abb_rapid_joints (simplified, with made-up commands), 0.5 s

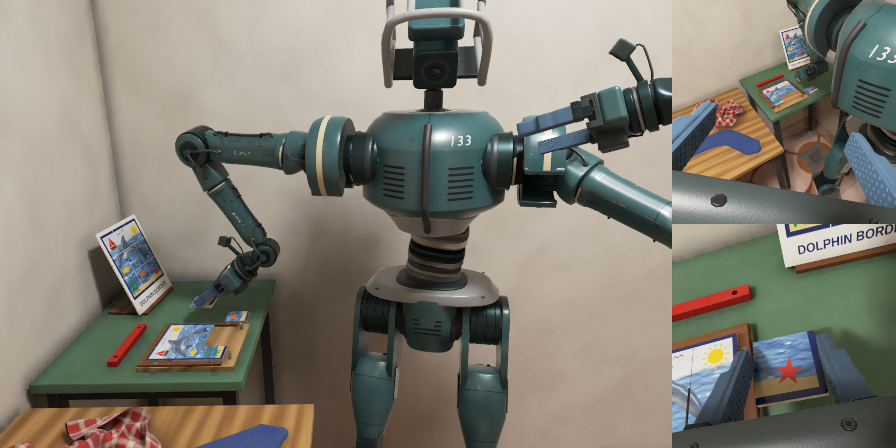R joints 1 98 -100 128 -15 -87 1, 41 -569 891, 16 -81 -57, -98 -19 0, 55. L joints 52 51 -6 114 -39 91 -49, 309 179 1329, -23 -92 -32, -89 33 -32, 110. Torso joints 478. Base. Camera 1142 101 1425, -93 -26 -27, -27 96 -3
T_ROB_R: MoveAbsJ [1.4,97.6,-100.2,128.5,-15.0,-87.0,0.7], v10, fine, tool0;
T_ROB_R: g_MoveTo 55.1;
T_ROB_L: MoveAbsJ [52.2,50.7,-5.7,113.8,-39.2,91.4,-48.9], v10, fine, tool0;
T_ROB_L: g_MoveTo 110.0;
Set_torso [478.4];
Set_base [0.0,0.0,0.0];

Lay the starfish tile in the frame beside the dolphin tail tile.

T_ROB_R: MoveAbsJ [5.9,85.0,-93.8,134.2,-10.5,-102.7,-12.2], v300, fine, tool0;
T_ROB_R: g_MoveTo 46.1;
Set_base [-0.1,0.0,0.0];
